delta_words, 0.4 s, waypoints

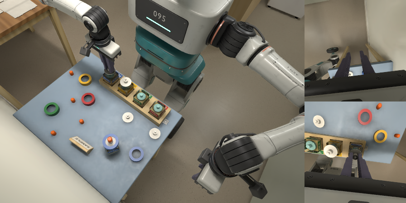R -125 676 510, 4 100 6, -80 0 60, 16. L 204 621 81, 0 100 0, -60 0 -80, 32. Base. Camera 800, 8 88 46, 100 -9 0

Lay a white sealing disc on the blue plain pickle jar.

R down 8 tipaway 0 close 8 L up 1 B500500500
